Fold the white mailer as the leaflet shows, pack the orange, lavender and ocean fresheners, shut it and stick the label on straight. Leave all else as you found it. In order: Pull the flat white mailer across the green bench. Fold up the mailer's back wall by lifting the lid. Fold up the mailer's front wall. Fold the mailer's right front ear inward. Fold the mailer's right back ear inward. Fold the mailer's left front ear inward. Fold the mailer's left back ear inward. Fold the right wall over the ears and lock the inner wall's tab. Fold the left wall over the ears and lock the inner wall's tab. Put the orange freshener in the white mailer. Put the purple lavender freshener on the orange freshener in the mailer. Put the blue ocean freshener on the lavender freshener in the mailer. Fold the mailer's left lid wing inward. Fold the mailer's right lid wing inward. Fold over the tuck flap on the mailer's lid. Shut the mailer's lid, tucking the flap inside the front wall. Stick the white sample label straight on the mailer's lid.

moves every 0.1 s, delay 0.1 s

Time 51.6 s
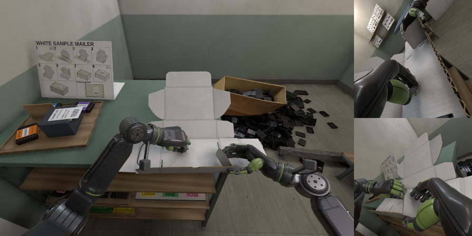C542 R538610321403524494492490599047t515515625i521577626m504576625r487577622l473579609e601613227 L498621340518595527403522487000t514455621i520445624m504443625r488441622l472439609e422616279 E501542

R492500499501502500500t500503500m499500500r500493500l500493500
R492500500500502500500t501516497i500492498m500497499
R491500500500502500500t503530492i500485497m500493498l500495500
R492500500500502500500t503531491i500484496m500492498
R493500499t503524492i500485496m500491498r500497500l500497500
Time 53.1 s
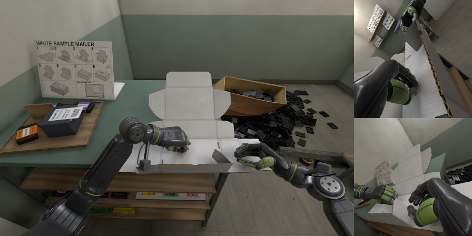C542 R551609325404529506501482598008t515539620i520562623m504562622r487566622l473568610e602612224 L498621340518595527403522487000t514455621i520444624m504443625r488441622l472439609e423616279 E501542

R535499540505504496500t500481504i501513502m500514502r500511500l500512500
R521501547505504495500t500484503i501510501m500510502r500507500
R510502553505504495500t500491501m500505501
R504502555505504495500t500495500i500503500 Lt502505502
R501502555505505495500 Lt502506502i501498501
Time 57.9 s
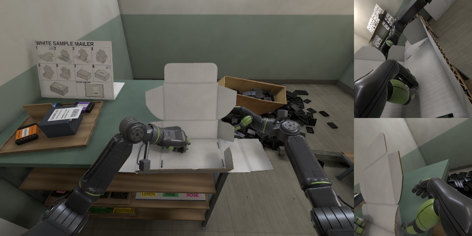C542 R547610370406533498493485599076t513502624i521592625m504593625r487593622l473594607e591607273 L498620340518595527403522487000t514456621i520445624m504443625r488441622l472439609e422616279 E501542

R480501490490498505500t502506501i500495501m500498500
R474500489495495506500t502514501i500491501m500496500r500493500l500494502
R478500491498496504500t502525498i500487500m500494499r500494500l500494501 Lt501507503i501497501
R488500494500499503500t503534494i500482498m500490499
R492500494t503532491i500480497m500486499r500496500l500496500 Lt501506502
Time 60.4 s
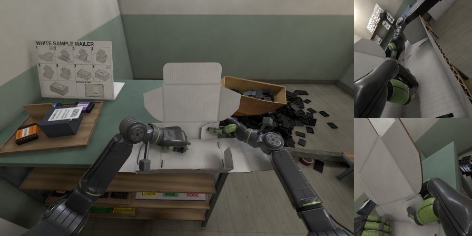C542 R530611361401517499498497600010t514536623i521563624m504561624r487561622l472563609e587616263 L498620340517595527403522487000t514456621i520445624m504443625r488441622l472439609e423616279 E501542

hold
R504500502t500499500 Lt502506502i501499501
R523500507t500501499i500499499m500499499 Lt502507502i501498501m500499500
R540499510t501498500i499500500m500499500r500499500l500499500
R536494502t502512497i499493498m500497499
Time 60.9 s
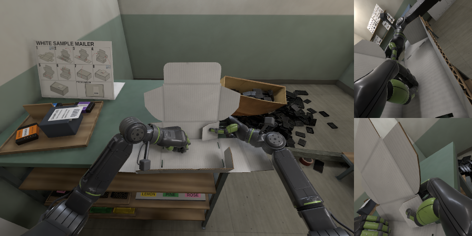C542 R534611362401517498498497600015t514533623i521564625m504562625r487559622l472561609e588615264 L499620340518595527403522487000t514456621i520445624m504443625r488441622l472439609e423616279 E501542

R525489491501499499500t503524491i499487496m500495498 Lt501507503
R518486485506495494500t504529487i500483494m500493497 Lt501506502
R515485486510492490500t503521490i500488496m500494498 Lt501504502i501499501m500501500
R508491492507494493500t499486506i501502502m500501503r500501500 Lt501505502
Ri500501502m500503503 Li501498501
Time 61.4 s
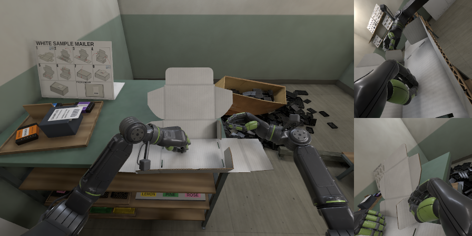C542 R549605357403525494491489599000t516551618i521558623m504555622r487558622l472560609e596610263 L498620340518595527403522487000t514456621i520445624m504442625r488441622l472439609e423616279 E501542

Rt499492504i500501501 Lt501506502
R499500501t499494502i500500501 L499500501500500500500m500499500
hold
hold
hold
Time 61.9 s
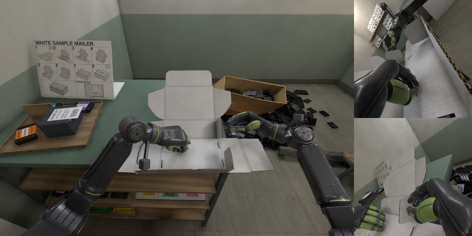C542 R549605356404527492489487599007t515537624i521559626m504558625r487559622l472560609e596610262 L498620340518595527403522487001t515459622i521443625m504442625r488441622l472439609e422616278 E501542

hold
R503480483515488486500 Lt500507502i500499500
R505463469530478473500 Lt500508502
R500465470529478473500 Lt500509503
R490476477522482479500 Lt500510503
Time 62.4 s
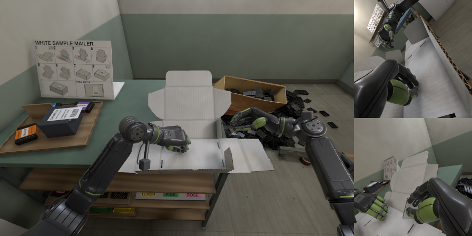C542 R551598349413548486469471591008t515535624i521558626m504558625r487559622l472560609e600605263 L498620340518595527403522487002t515459622i521443625m504442625r488441622l472439609e422616278 E501542

R480484484519485482500 Lt501510503
R474489488518485483500 Lt501511503
R471492491518485483500 Lt501512503
R469494493518486483500
R469498494518486483500 Lt501513503
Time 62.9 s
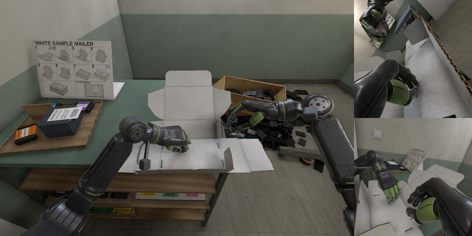C542 R541591341442580488432460561008t515535624i521558626m504558625r487559622l472560609e602598271 L499620340518595527403522487003t515460623i521442625m504442625r488441622l472439609e422616278 E501542

R470501495518485483500 Lt501514504
R472507496518486483500 Lt502514503
R476514496518486484500 Lt502515503
R481519497516487485500 Lt502515503
R486522500513490488500 Lt502515503
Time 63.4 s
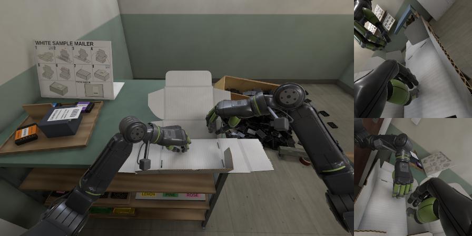C542 R527594340472596507408471526008t515535624i521558626m504558625r487559622l472560609e597595280 L499619340518594527403522487005t515463624i521442625m504442625r488441622l472439609e423616278 E501542

R489525501508494493500
R491526501 Lt502514503
R492526502
R492526502 Lt502514503
R493526502 Lt502514503
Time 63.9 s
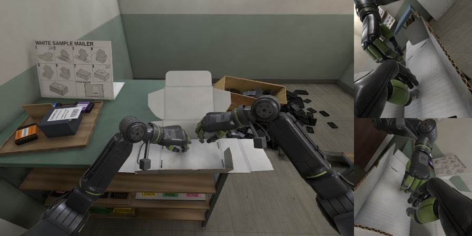C542 R522609341483597517403481514008t515535624i521558626m504558625r487559622l472560609e593599279 L499619340518594527403522487007t515464624i521442625m504442625r488441622l472439609e423616279 E501542

R494524502
R496517501 Lt503515503
R498509500
R499503499
R499500499
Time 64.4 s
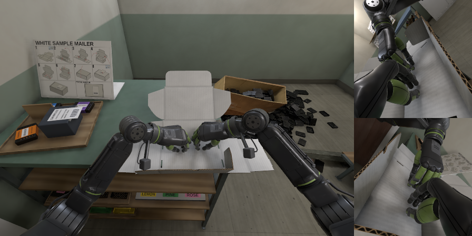C542 R520620342483597517403480514008t515535624i521558626m504558625r487559622l472560609e591603277 L499619340518594527403522487007t515464625i521442625m504442625r488441622l472439609e423616279 E501542

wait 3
Lt503515502
R499498498
Lt503516502
hold
R499499499
hold
Lt503514503
R499502500
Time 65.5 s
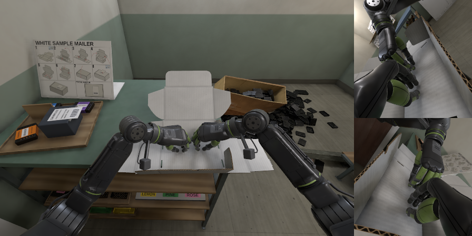C542 R520620341483597517403480514008t515535624i521558626m504558625r487559622l472560609e592603276 L499619340518594527403522487008t515466624i521442625m504442625r488441622l472439609e423616279 E501542

R499504500
R499506499
R499508499 Lt503513502
R498511499t501499500 L497505499
R497513500
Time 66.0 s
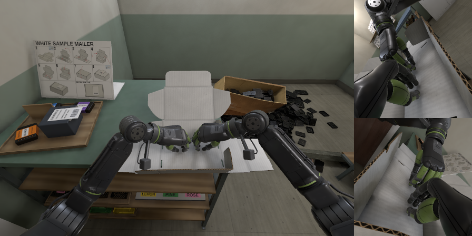C542 R520620342483597517403480514006t514537624i521558626m504558625r487559622l472560609e592604276 L499619340518594528403522487008t514466625i521442625m504442625r488441622l472439609e423616279 E501542

R497514500t502497501 Lt504512502
R497514500 Lt504511502
R497515500t502496502 Lt505510502
R497516500t502495502
Lt505509502
Rt503494502
Rt503493503 Lt505508502
R496517500
Rt503492503 Lt506508502
Rt504492503 Lt506508502
